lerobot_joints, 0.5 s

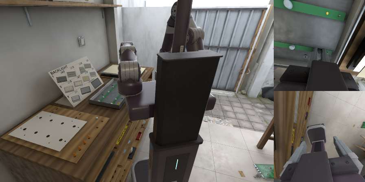R joints -17 28 1 136 0 15 17, 333 -104 152, 0 0 -100, 0 -100 0, 94. L joints -6 73 7 52 -1 48 67, 594 135 27, 0 1 -100, 87 -49 -1, 15. Torso joints 763. Base. Camera -607 278 637, 85 -16 -50, -19 -98 -1
{"right_j1.pos": -17.3, "right_j2.pos": 28.1, "right_j3.pos": 1.1, "right_j4.pos": 135.6, "right_j5.pos": 0.0, "right_j6.pos": 15.3, "right_j7.pos": 17.3, "right_grip.pos": 100, "left_j1.pos": -6.0, "left_j2.pos": 73.1, "left_j3.pos": 6.7, "left_j4.pos": 52.1, "left_j5.pos": -0.7, "left_j6.pos": 48.3, "left_j7.pos": 66.9, "left_grip.pos": 16, "t1.pos": 762.6, "forward.pos": 0.0, "left.pos": 0.0, "turn_left.pos": 0.0}

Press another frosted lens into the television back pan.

{"right_j1.pos": -17.2, "right_j2.pos": 28.0, "right_j3.pos": 1.0, "right_j4.pos": 135.6, "right_j5.pos": 0.0, "right_j6.pos": 15.6, "right_j7.pos": 17.1, "right_grip.pos": 100, "left_j1.pos": -6.1, "left_j2.pos": 73.1, "left_j3.pos": 6.9, "left_j4.pos": 52.3, "left_j5.pos": -0.7, "left_j6.pos": 47.9, "left_j7.pos": 67.0, "left_grip.pos": 28, "t1.pos": 761.7, "forward.pos": 0.1, "left.pos": 0.0, "turn_left.pos": 0.0}
